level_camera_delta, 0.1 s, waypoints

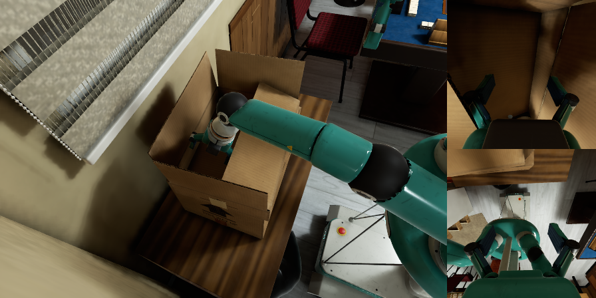R 285 375 521, 0 100 0, 42 0 91, 96. L -106 642 406, -36 93 13, -87 -38 32, 96. Camera 988, -9 83 54, 99 10 0

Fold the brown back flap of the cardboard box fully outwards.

R501500500500500500500 L502494500499500499501
